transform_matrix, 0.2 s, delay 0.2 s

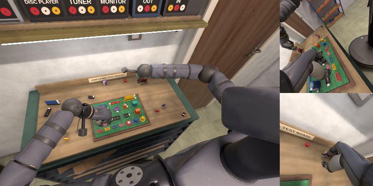R 622 -12 108, 5 -2 -100, 93 -37 6, 1, tips 15 35 124, 16 59 125, 6 43 73, -10 40 65, -21 39 59. L 394 251 82, 0 0 -100, -3 100 0, 6, tips 15 -32 124, 15 -60 125, 7 -45 63, -11 -43 56, -22 -42 51. Camera 78 252 739, 55 -29 -78, -34 -93 11
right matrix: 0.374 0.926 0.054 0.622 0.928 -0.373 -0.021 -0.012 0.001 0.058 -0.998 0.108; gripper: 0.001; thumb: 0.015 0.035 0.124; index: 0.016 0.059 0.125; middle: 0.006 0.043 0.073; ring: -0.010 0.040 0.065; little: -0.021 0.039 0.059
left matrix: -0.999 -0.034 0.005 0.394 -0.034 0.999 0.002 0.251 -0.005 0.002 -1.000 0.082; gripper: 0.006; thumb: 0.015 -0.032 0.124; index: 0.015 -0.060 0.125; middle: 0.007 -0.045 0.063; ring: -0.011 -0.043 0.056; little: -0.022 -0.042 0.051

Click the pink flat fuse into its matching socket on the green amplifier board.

right matrix: 0.275 0.958 0.082 0.674 0.961 -0.275 -0.020 -0.068 0.004 0.084 -0.996 0.096; gripper: 0.006; thumb: 0.015 0.031 0.124; index: 0.015 0.062 0.125; middle: 0.006 0.043 0.074; ring: -0.010 0.040 0.066
left matrix: -1.000 -0.006 0.008 0.387 -0.006 1.000 -0.003 0.173 -0.008 -0.003 -1.000 0.071; gripper: 0.000; thumb: 0.016 -0.046 0.120; index: 0.018 -0.047 0.120; ring: -0.010 -0.043 0.056
